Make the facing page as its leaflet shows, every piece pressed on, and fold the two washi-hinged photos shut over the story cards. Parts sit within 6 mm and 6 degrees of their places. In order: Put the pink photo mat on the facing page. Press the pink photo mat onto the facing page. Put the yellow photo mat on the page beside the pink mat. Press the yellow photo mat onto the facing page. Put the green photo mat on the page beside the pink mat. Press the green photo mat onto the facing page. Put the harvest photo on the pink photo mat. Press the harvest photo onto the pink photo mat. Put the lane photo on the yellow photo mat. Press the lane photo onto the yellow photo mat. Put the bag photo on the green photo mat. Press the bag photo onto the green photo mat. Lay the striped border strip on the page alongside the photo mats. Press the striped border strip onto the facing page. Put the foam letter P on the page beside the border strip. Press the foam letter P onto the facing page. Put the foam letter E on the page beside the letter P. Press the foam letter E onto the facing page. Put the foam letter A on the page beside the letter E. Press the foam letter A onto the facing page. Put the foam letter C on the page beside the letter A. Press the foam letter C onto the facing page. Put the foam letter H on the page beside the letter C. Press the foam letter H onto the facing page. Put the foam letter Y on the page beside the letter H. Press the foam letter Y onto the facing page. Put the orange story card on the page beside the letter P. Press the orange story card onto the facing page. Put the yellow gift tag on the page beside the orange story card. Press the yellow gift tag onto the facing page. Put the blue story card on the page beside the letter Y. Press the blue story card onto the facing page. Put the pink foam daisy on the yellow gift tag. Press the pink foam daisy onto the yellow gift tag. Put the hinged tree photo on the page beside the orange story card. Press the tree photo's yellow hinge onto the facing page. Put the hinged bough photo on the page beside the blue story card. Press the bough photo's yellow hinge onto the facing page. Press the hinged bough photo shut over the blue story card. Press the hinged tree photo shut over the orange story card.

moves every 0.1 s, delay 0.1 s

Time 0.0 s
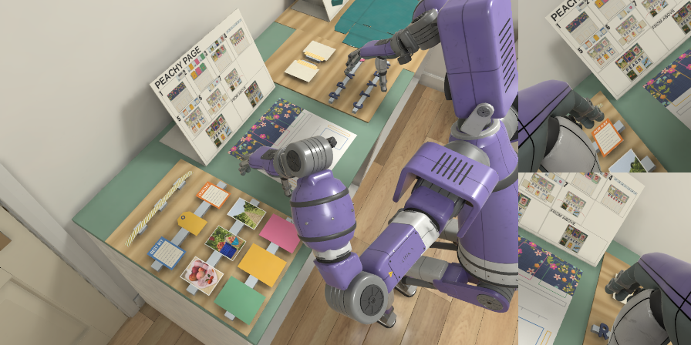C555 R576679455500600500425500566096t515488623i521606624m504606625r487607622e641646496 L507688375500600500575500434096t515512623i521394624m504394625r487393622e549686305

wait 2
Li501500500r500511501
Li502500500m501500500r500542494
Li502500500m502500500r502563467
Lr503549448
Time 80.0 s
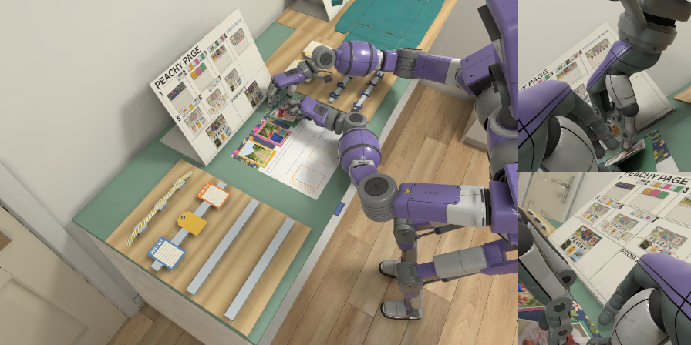C555 R514731480466589471411459480008t517530624i515563626m506544575r490540566e625704502 L530730470440571537562571465016t515470624i524439626m506439625r490460565e575700369

Rt497495501 Lt500501500r500500501
L501499499t500497501
Rt496495501 L503498498t500496501e502507497
L506498496e502510494
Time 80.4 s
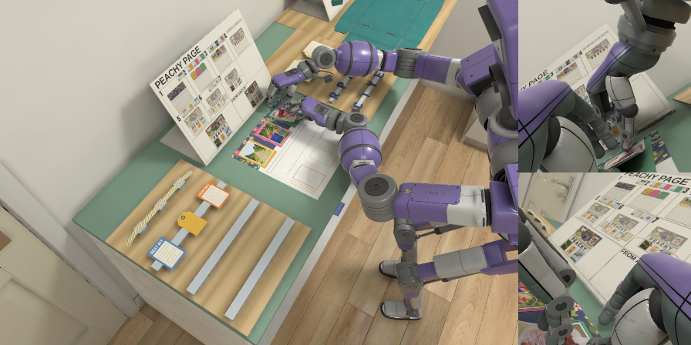C555 R514731480466589471411459480008t516530624i515563626m506544575r490540566e625704502 L530730470440571537562571465017t515471623i524439625m506439625r490460566e575700368

L509498494t500499500i500499500m500498500e502510493
Rt496494500 L512494492m500499500e499505491
L513492492e498501491
L508495495
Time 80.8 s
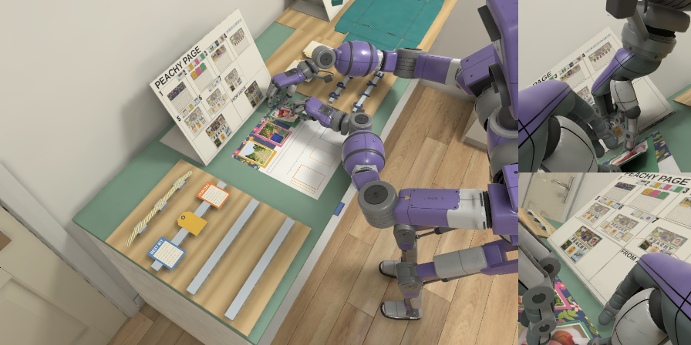C555 R514731480466589471411459480008t515530624i515563626m506544575r490540566e625704502 L534728467440571537562571465015t515469624i524438625m506438625r490460566e576703365

hold
L500501500
hold
R500502500 L498499497t500502500i500498500m500498500
R498497497 L493493488500501500500
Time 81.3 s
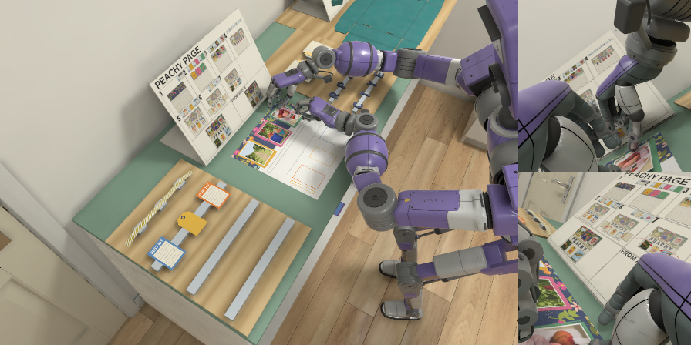C555 R514731479466589470411459480009t515530624i515563626m506544575r490540566e625704502 L536727466440571537562571465016t515469624i524438625m506438625r490460566e575703364

R498493493 L487488477500502499500
R505494490t499496501 L480487465500504499500e486487459
R512499491t502502500 L476488457499505500500e487484450
R510507494t503504500 L473490451499505500500e490483446
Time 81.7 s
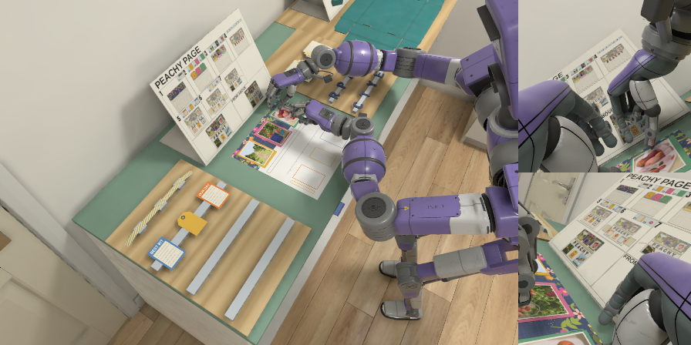C555 R515730477466589471411459479014t512525625i515563626m506544575r490540566e625703502 L532723457441571538561570463019t515471624i524436625m506436625r490460566e572701353

R503510499 L474492452499505500500e495484447
Rt501503500 L473493452500505499500e500484449
R500503500 L473493452500505499500e504484451
R499497499 L473494451499505499500e506484454
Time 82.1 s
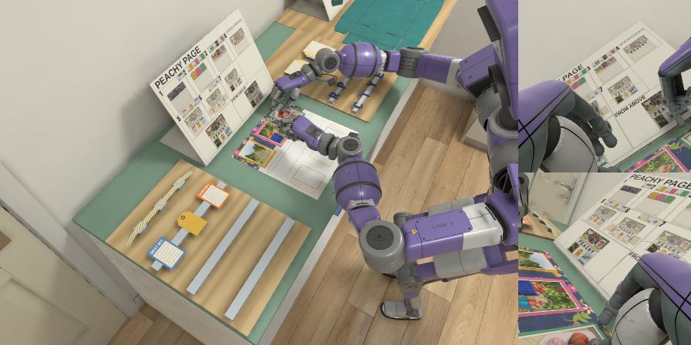C555 R517731476465589471411459480008t516531624i515563626m506544575r490540566e628704503 L521719437444572542558570458019t515471624i524436625m506436625r490460566e569694331

R502493498t499498500 L474495453499505500500e508485459
R508494494 L474494452499505500500e511485461
R513499492 L474494452499505500500e512486465
R509507494 L473495451500505499500e512487469
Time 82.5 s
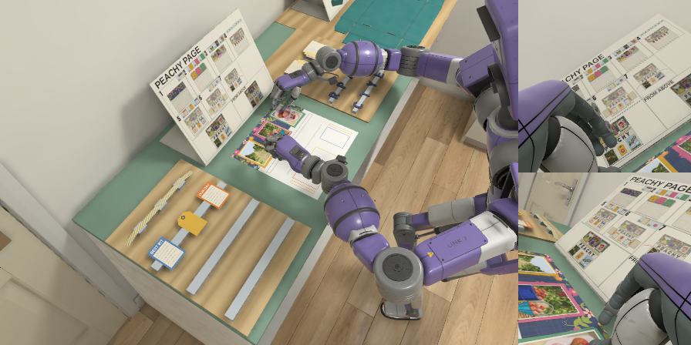C555 R518729475466589471411459479009t515529624i515563626m506544575r490540566e629703504 L510717417448573545555569453019t515471624i524436625m506436625r490460566e573687313

R503510498 L473496452500505499500
L473495452499505500500
R500502500 L473495451499505500500
R499497500t500498501e499495502 L474496453499505499500
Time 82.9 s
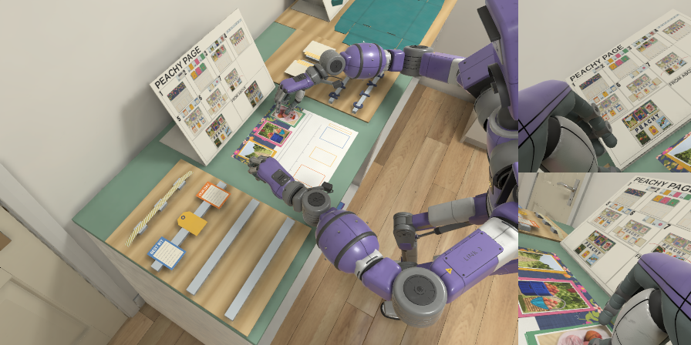C555 R521731473465589471411459480008t515531624i515563626m506544575r490540566e631704505 L499714396452573548552568448019t515471624i524436625m506436625r490460566e578682301

R501493499 L474496454499504499500
R508493495 L479497461500504500500
R514500492 L485498471500503500500
R510507494 L493500485
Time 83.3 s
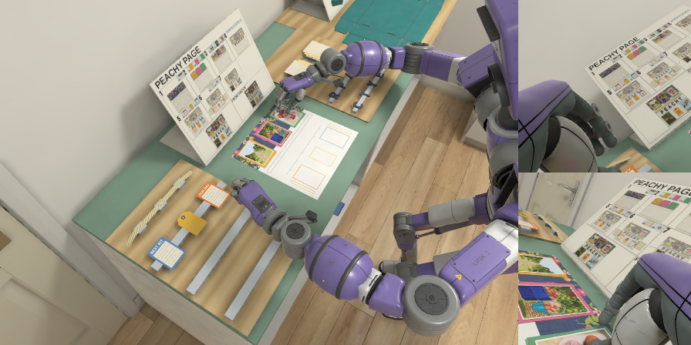C555 R522730472466589471411459479010t515529625i515563626m506544575r490540566e632702506 L489713377455574550549567445019t515471624i524436625m506436625r490460566e581680297

R503509498
R499506500
R500503500 L499500501
R500497500
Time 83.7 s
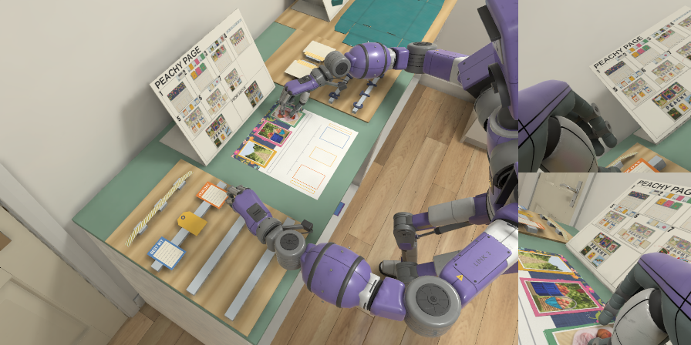C555 R525731471465589471411459480008t515530624i515563626m506544575r490540566e635702506 L487712373456574551548567444019t515471624i524436625m506436625r490460566e581680297

R501493498
R508494494
R513499492
R509506495
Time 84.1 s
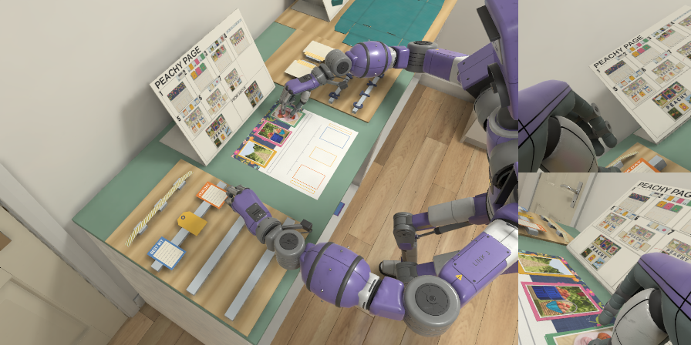C555 R526730470466589471411459479009t515529625i515563626m506544575r490540566e635701507 L487712373456574551549567444019t515471624i524436625m506436625r490460566e580680297

R502509498
R500508500
R500502500
R500494500
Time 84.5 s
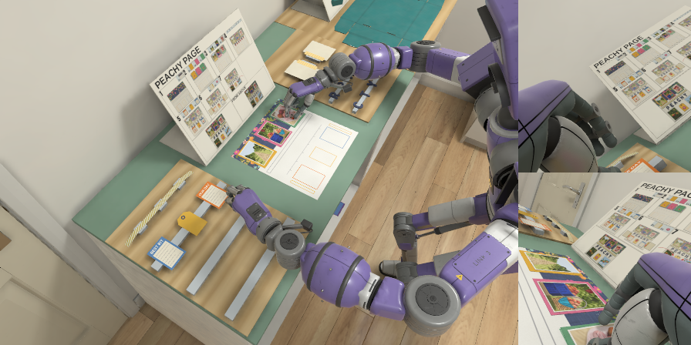C555 R528731469465589471411459480007t516531624i515563626m506544575r490540566e638702508 L487712373456574551548567444019t515471624i524436625m506436625r490460566e580680297

R497486498
R492480493501501503500
R485480486502503505500
R477481478503504507500
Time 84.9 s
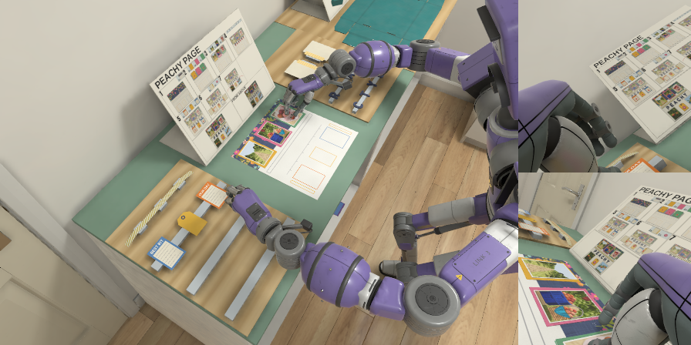C555 R527727468464589471412458480009t515529625i515563626m506544575r490540566e636701508 L487712373456574551549567444019t515471624i524436625m506436625r490460566e580680297

R471481472503505508500
R468482469503505509500
R467484469503505509500
R466485469503505509500
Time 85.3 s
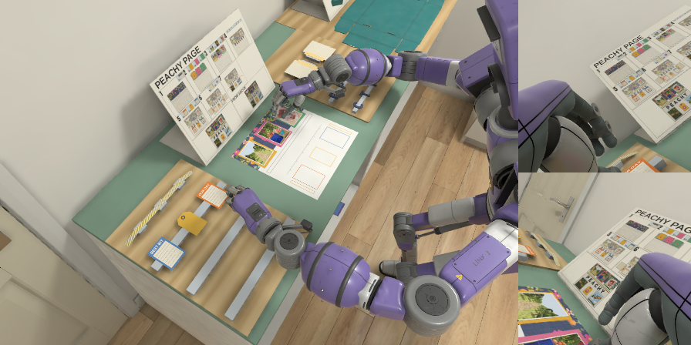C555 R515719457453585477415449483009t515529625i515563626m506544575r490540566e625707500 L487712373456574551549567444019t515471624i524436625m506436625r490460566e580680297

R466486468503506509500
R466487468503506510500
R468488469503505509500
R473491474503504508500
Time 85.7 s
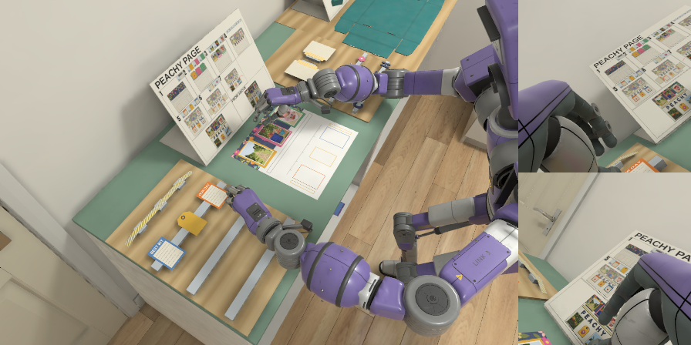C555 R500712444441579485422439488009t515529625i515563626m506544575r490540566e612714485 L487712373456574551549567444019t515471624i524436625m506436625r490460566e580680297

R480494481503503506500
R490497490
hold
hold
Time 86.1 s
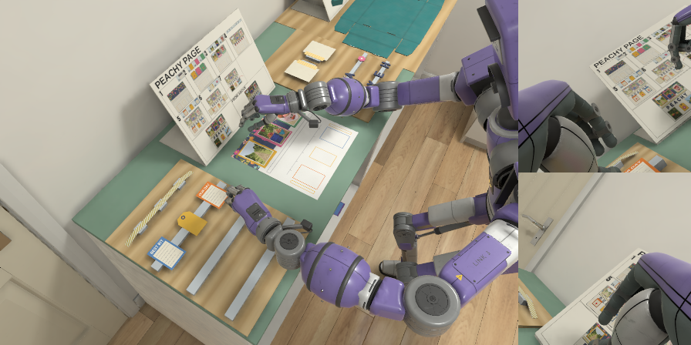C555 R491709435434574490426433489009t515529625i515563626m506544575r490540566e604716474 L487712373456574551549567444019t515471624i524436625m506436625r490460566e580680297

hold
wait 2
Lt500502501i500496501m500501499
Lt499512502i498485503m499511491
Lt499527502i496471502m499518474
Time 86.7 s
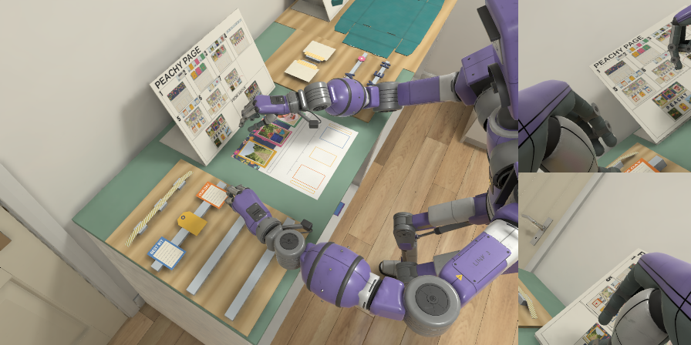C555 R492709436434574490427433489009t515529625i515563626m506544575r490540566e604716474 L487712373456574551549567444022t515472625i524433626m506437624r490460566e580680297

Lt500534499i493467498m500519462
Lt501529497i495475496m501507465
Li495487496m501501477
hold
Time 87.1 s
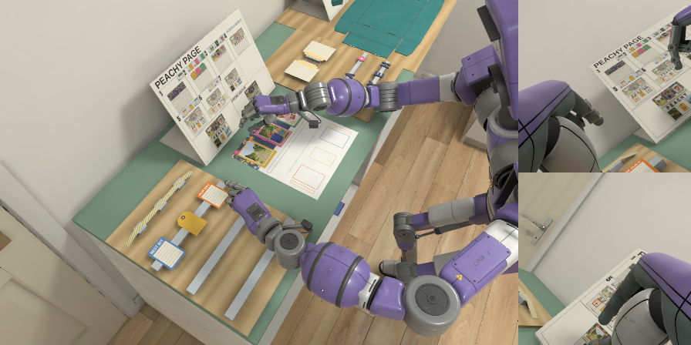C555 R492709436434574490427433489009t515529625i515563626m506544575r490540566e604716474 L487712373456574551549567444067t515508624i517396625m506456581r490460566e580680297

hold
hold
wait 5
B501502499
B501505497
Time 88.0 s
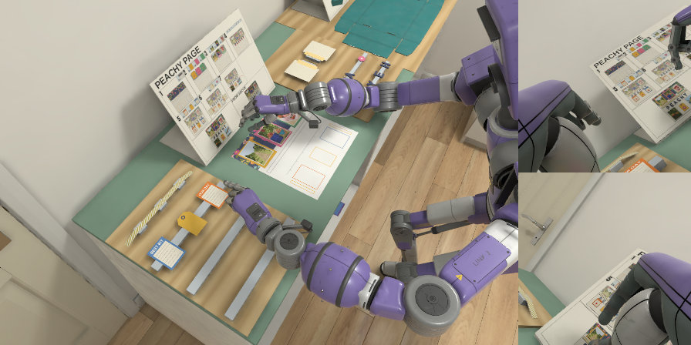C555 R492709436434574490427433489009t515529625i515563626m506544575r490540566e604716474 L487712373456574551549567444070t515512623i515397625m506456575r490460566e580680297

B502508496
B502510495
B503513493
B504516491
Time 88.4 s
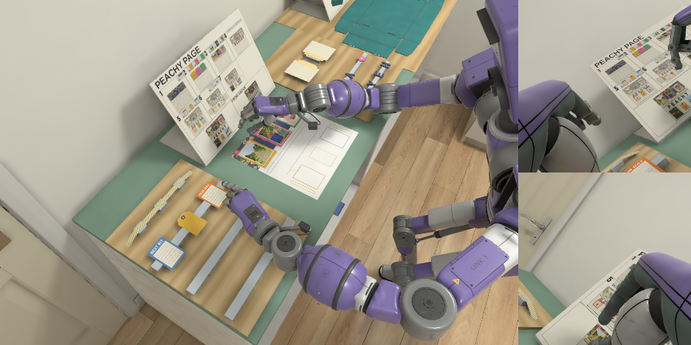C555 R491709434434574491426433490009t515529625i515563626m506544575r490540566e604716472 L485712372457574551548567443070t515512623i515397625m506456575r490460566e578680296

B505518491
B505521490
B506522488
B506525486
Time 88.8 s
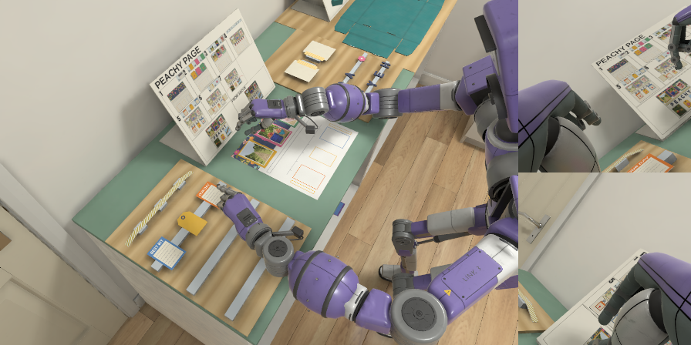C555 R489709432434574493426433492009t515529625i515563626m506544575r490540566e603716466 L482712370458574552546567442070t515512623i515397625m506456575r490460566e573680291

R499500500 B507527486
B507529485
B508531484
B509532483
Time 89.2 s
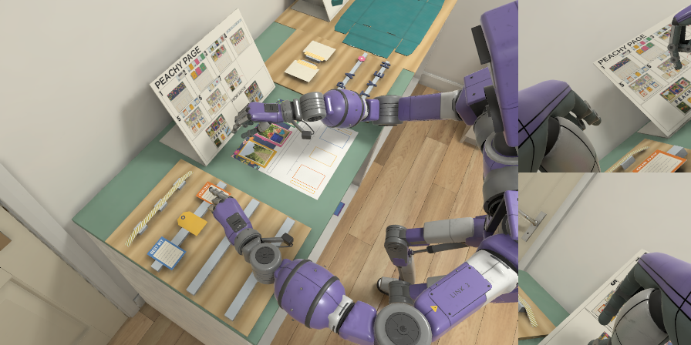C555 R486709429433574496426433495009t515529625i515563626m506544575r490540566e602716458 L476712367460574554544567440070t515512623i515397625m506456575r490460566e564680284

B509534482
B509536481
B510537480
B510538480
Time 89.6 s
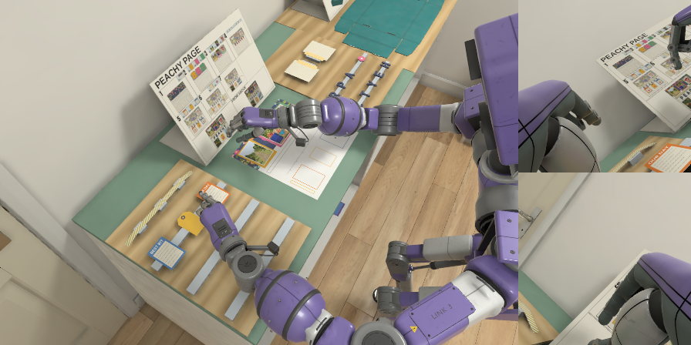C555 R483709425433574499426433499009t515529625i515563626m506544575r490540566e600716448 L469712364463574556540567438070t515512623i515397625m506456575r490460566e553680276

B510538480
B510540479
B511541478
B511541478
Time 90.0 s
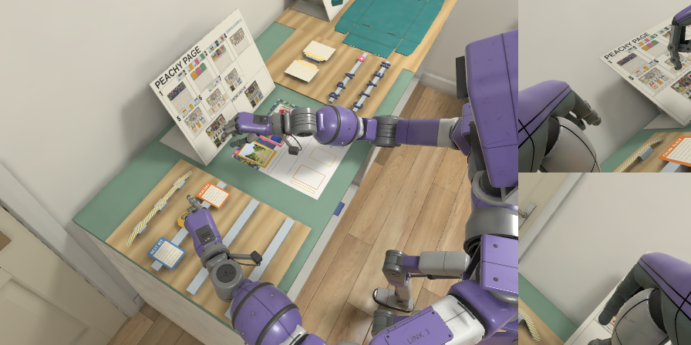C555 R479709421433574503426433503009t515529625i515563626m506544575r490540566e597716437 L463712361466574558537567436070t515512623i515397625m506456575r490460566e540680268

B511540479
B510541479
B511541478
B511541479
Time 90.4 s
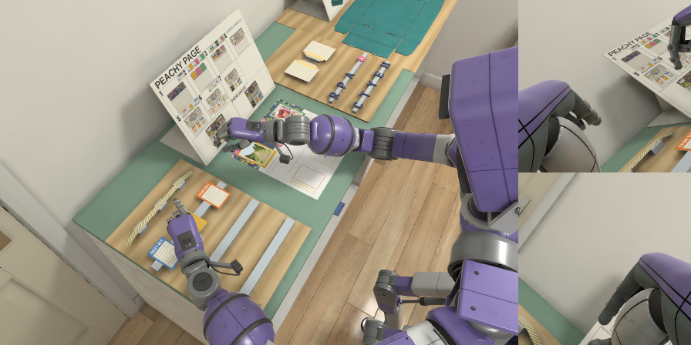C555 R474709416434574508426433508009t515529625i515563626m506544575r490540566e593716425 L453712357471574560532567433070t515512623i515397625m506456575r490460566e525680260

B510540479
B510539479
B510538480
B510538480
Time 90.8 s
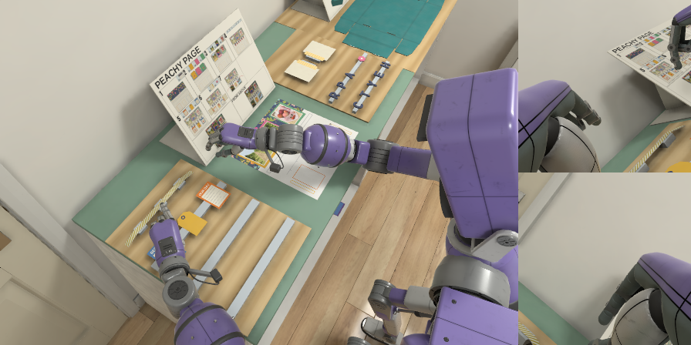C555 R469709412434574512427433513009t515529625i515563626m506544575r490540566e588716413 L444712354475574562528567431070t515512623i515397625m506456575r490460566e510680253

B510537480
B509535481
B508533483
B508532484
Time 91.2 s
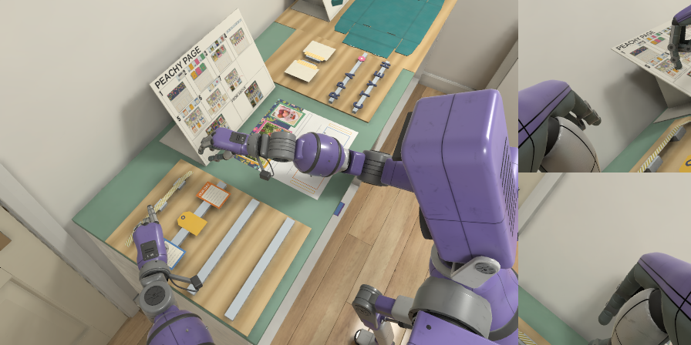C555 R464709408435574516428433517009t515529625i515563626m506544575r490540566e583716403 L436712353478574563524567430070t515512623i515397625m506456575r490460566e496680248

B508530484
B507528485
B507526486
B506524488
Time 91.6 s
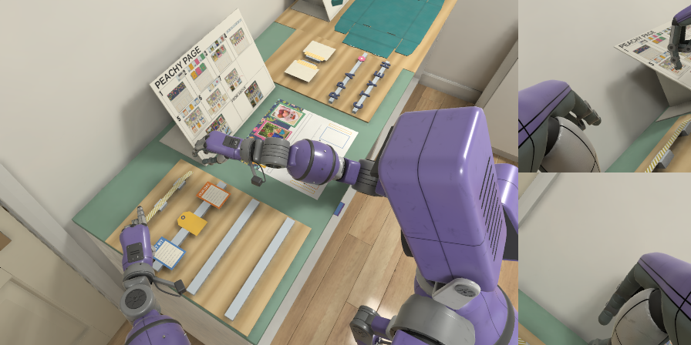C555 R460709406436574519428433520009t515529625i515563626m506544575r490540566e579716394 L430713351481574564521567429070t515512623i515397625m506456575r490460566e484680244

B506522488
B505520489
B504517491
B503514493
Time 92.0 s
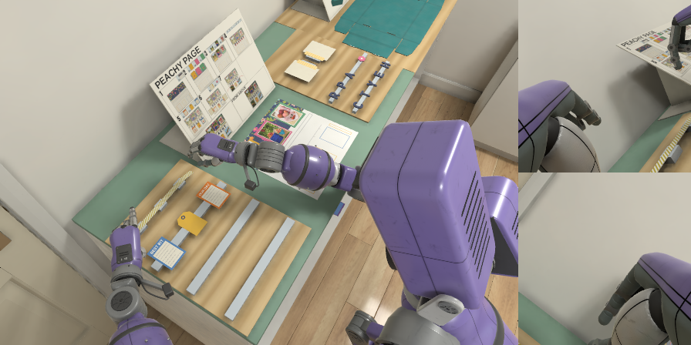C555 R457709404436574521429433523009t515529625i515563626m506544575r490540566e575716389 L425713351483574565518567428070t515512623i515397625m506456575r490460566e475680241

B503512494
B503509495
B502507496
hold
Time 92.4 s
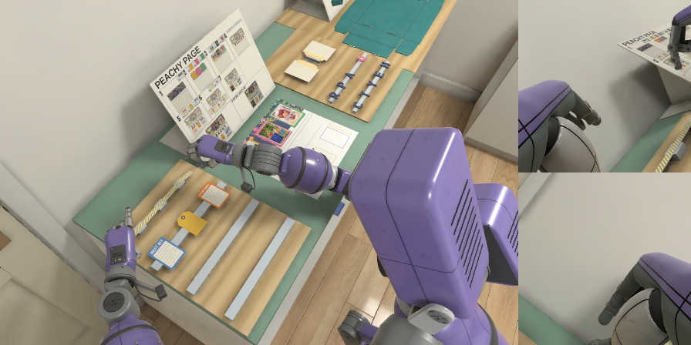C555 R455709404437574522430433524009t515529625i515563626m506544575r490540566e573716385 L422712351484574565517567428070t515512623i515397625m506456575r490460566e471680240

B500502499
hold
hold
hold
hold
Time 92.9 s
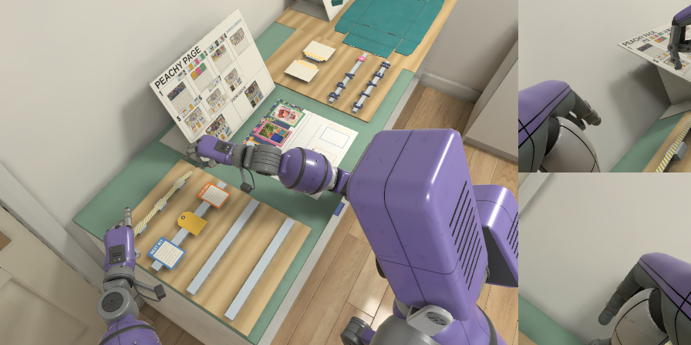C555 R455709403437574522430433524009t515529625i515563626m506544575r490540566e573716385 L422712350485574565517567428070t515512623i515397625m506456575r490460566e470680240

hold
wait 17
R500511499 L501507498t500494502i500502501
R500522498 L501515496t500488502i500507501
R500528497 L501520495t500485501i500512501
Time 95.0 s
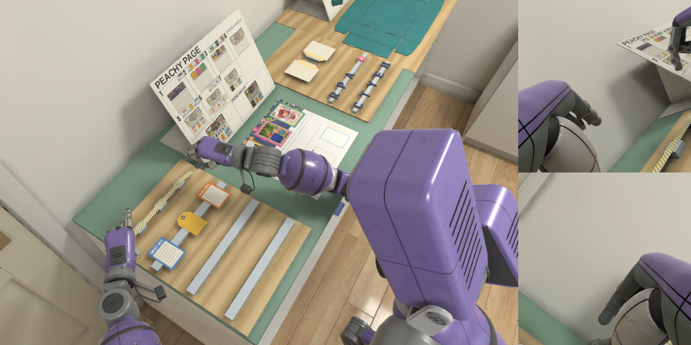C555 R455712403437574522430433524009t515529625i515563626m506544575r490540566e573716384 L422714350485574565517567428067t515509624i515398625m506456575r490460566e470680240

R500524498 L501517496i500512500
R501515499 L501511498500499500500t500492499i500510499
R501506500 Lt500490500i500510500
R500500500 Lt500487500i500512500
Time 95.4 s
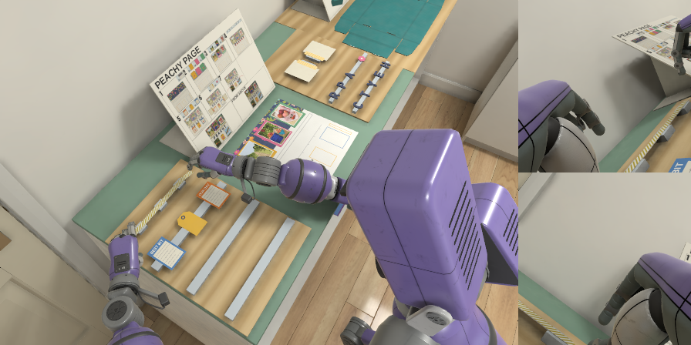C555 R455720402437574522430433524009t515529625i515563626m506544575r490540566e575721381 L423720349484574565517567428044t515494624i515414625m506456575r490460566e471685239

Lt500488500i500512500
Lt500491500i500512500
Lt500491500i500512500
Lt500491500i500505500
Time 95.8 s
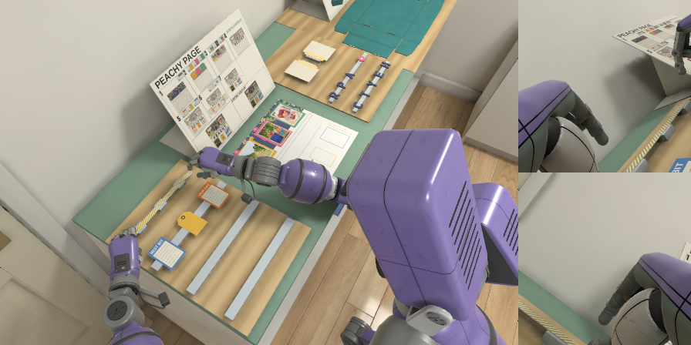C555 R455720402437574522430433524009t515529625i515563626m506544575r490540566e575721381 L423720349484574565518567428023t515480625i515429626m506456575r490460566e471686239

Lt500497500i500502500
Lt500497499i500506499m500500498r500500499
Lt500498500i500503500m500500499r500501500
Lt500497499i500502499r500501500
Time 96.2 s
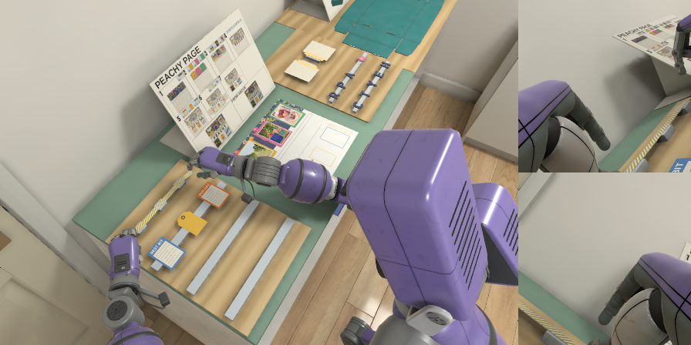C555 R455720402437574522430433524009t515529625i515563626m506544575r490540566e575721381 L423720349484574565518567428014t515474624i515434626m506456574r490460566e471686239

Lt500499500i500499500m500500501r500500501
Re502494507 Lt500499500i500502500
Re504488513 Lt500497500i500504500m500500498r500499498
R500500501500501500500e505485516 Li500504499m500500497r500500497
Re504485515 Lt499499500i499498500m500500501r500500501
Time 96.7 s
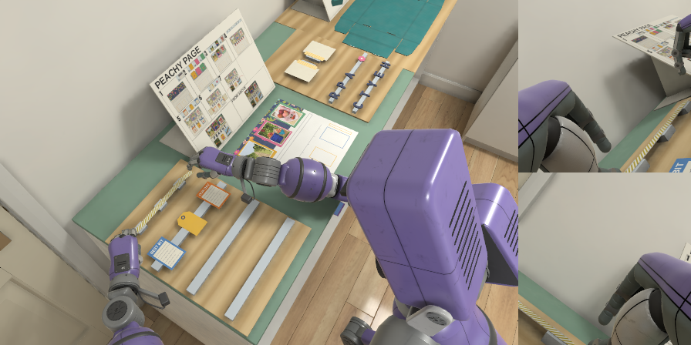C555 R455720402437574522430433524009t515529625i515563626m506544575r490540566e576718384 L423720349484574565518567428010t516472624i516437625m506456574r490460566e471685239

Lm500500502r500500502
hold
hold
Li500499500
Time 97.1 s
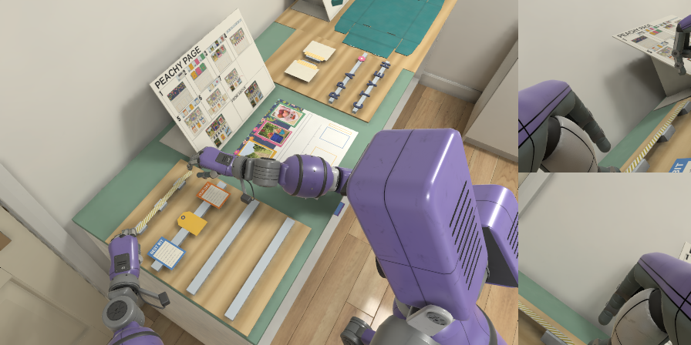C555 R455720402437574523430433525009t515529625i515563626m506544575r490540566e576715387 L423720349484574565517567428009t515470624i515437625m506456574r490460566e471685239

hold
R499500500499500501500 L500501501500500499500
R493503502496500504500 L497503509503500496500
R486507504493500506500 L494507517506500493500
R485511505492501508500 L493512520507500491500
R487514504492501508500 L494513517506500491500
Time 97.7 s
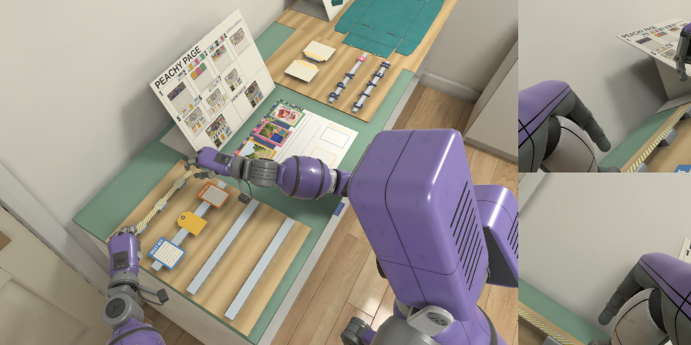C555 R452721403434572518433431528009t515529625i515563626m506544575r490540566e574716385 L422721352488572568521569431009t515470624i515436625m506456574r490460566e471689243

R492516502 L496515511504499494500
R496514501498500502500 L498514505
R498511500 L498511502
R497507500 L498507502
